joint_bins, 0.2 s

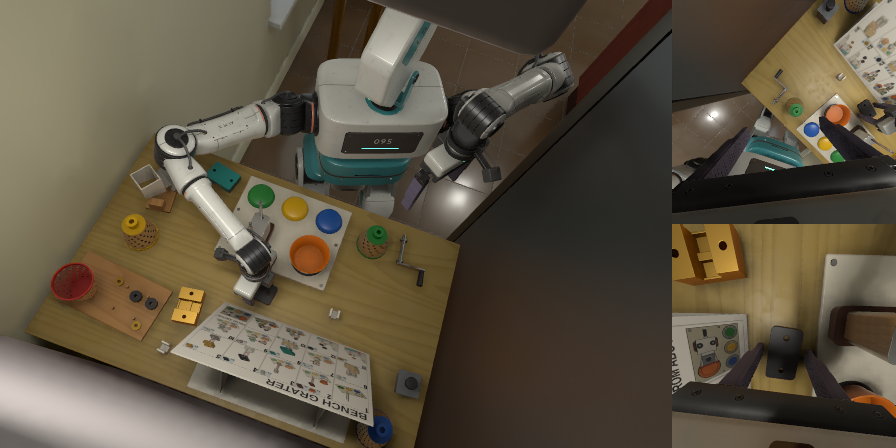R joints 119 59 -123 103 -77 80 -21, 450 -333 13, 0 0 -100, -86 52 0, 75. L joints 158 13 -116 76 -26 104 -94, 340 60 359, 0 0 -100, 50 -87 0, 128. Torso joints 329. Base. Camera 769 -301 1171, -39 16 -91, 9 99 13

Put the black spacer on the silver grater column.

128 128 128 128 128 128 128 85 128 128 128 128 128 128 128 255 128 128 128 128
